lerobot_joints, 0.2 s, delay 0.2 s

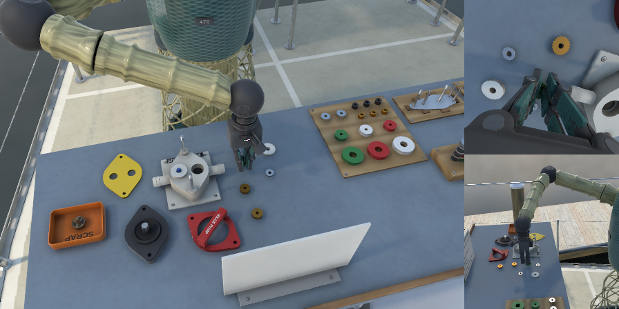R joints 107 20 68 104 102 71 -109, 673 73 47, 0 0 -100, 14 -99 0, 11. Torso joints 597. Base. Camera 1305 -17 879, -62 6 -78, 10 100 0
{"j1.pos": 106.6, "j2.pos": 20.3, "j3.pos": 68.5, "j4.pos": 104.5, "j5.pos": 101.8, "j6.pos": 71.5, "j7.pos": -108.8, "grip.pos": 9, "t1.pos": 597.0, "forward.pos": 0.0, "left.pos": 0.0, "turn_left.pos": 0.0}

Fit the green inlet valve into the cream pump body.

{"j1.pos": 110.4, "j2.pos": 26.2, "j3.pos": 69.8, "j4.pos": 105.7, "j5.pos": 105.2, "j6.pos": 75.2, "j7.pos": -113.9, "grip.pos": 0, "t1.pos": 596.9, "forward.pos": 0.0, "left.pos": 0.0, "turn_left.pos": 0.0}
